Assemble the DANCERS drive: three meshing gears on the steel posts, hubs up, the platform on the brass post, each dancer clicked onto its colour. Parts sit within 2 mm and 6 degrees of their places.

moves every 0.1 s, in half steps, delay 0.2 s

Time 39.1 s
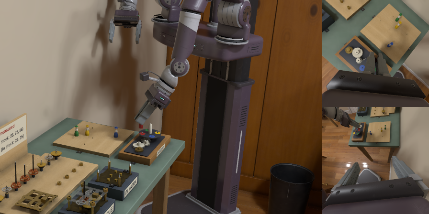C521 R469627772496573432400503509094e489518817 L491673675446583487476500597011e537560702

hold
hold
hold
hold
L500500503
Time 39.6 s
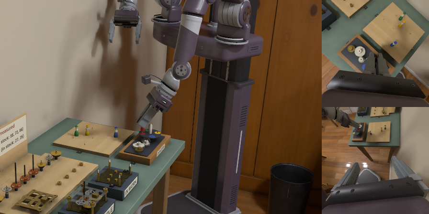C521 R469627772496573432400503509094e489518817 L492675674446583486475500597011e538561701

L500502503
L501504501
L501508501
L501510501
L501508501
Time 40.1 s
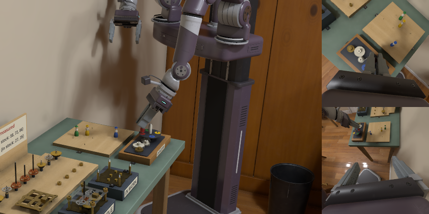C521 R469627772496573432400503509094e489518817 L492675674446583487475500597011e537562701

L501508501
L501510501
L501514501
L500500500
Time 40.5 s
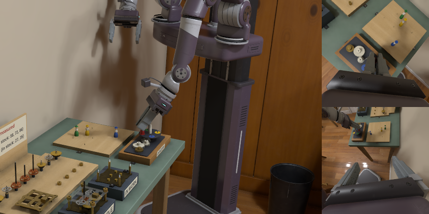C521 R469627772496573432400503509094e489518817 L492677674446583486475500597011e537564701

L501500501
L501500501
hold
hold
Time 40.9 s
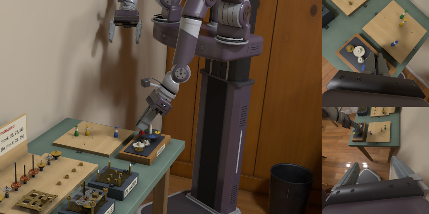C521 R469627772496573432400503509094e489518817 L492677674446583487475500597011e537564701

hold
L501500501500500500510
L503500503500500500506
hold
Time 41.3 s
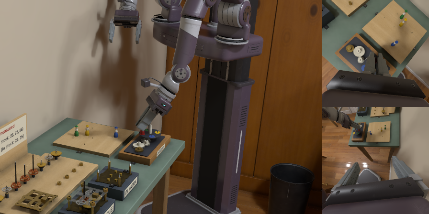C521 R469627772496573432400503509094e489518817 L492677674446583486475500597011e537564701

hold
L501494501
L501474501
L499450501
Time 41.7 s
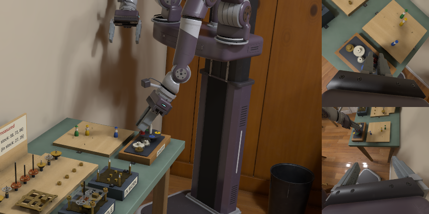C521 R469627772496573432400503509094e489518817 L492678674446583486475500597017e537564701

L482434505500502500503
L459430510500504500509
L431456514500508500500
L406490518499510501507
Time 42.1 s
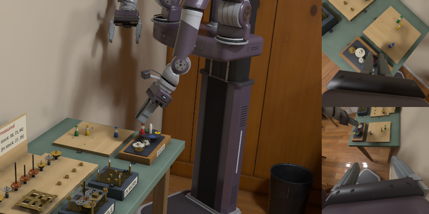C521 R469627772496573432400503509094e489518817 L490668674446583487476500597020e538556703

L398514519500510503500
L395524519500512503503
L398528519500512503500
L399530520500512503500
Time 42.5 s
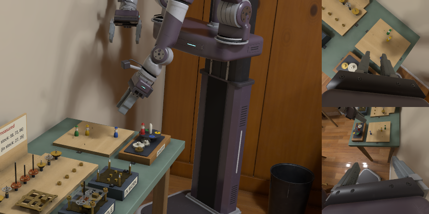C521 R469627772496573432400503509094e489518817 L472664677445583490482500598033e528555706

L402532520500510503500
L402536520500510503500
L416534516499510504500
L438530512
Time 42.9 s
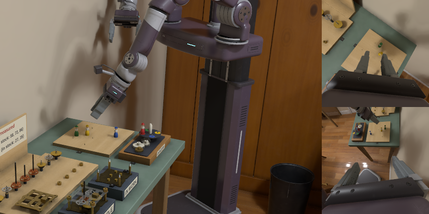C521 R469627772496573432400503509094e489518817 L449672681444583495490500600036e514566707

L465516506499504501500
hold
L500500500
hold
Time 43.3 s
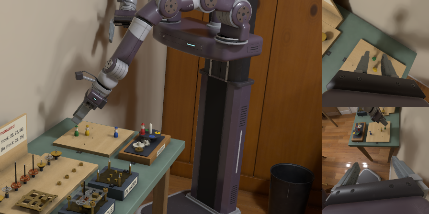C521 R469627772496573432400503509094e489518817 L435678684443582497496500600036e507577709

L503500500500500500494
L500510500
L499526501
L499534501501500501500
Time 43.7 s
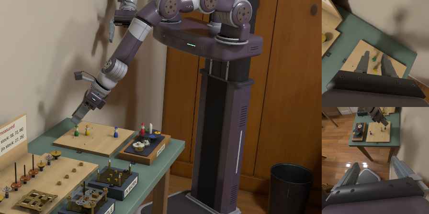C521 R469627772496573432400503509094e489518817 L435678684443582497496500600029e506577709

L500532500
L501524501
L501514501
L501508501
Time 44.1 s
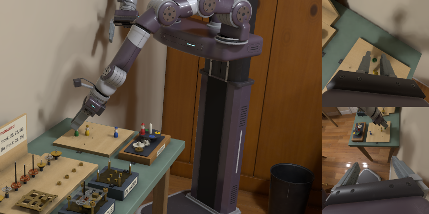C521 R469627772496573432400503509094e489518817 L434685684443582498496500600030e506584708

hold
hold
L503498500500500500476
hold
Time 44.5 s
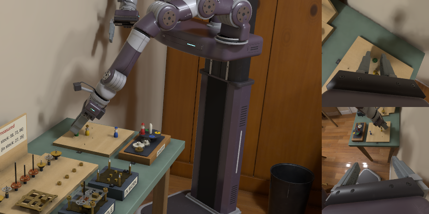C521 R469627772496573432400503509094e489518817 L434687684442582498496500600030e506587708

hold
hold
hold
hold
L504476501
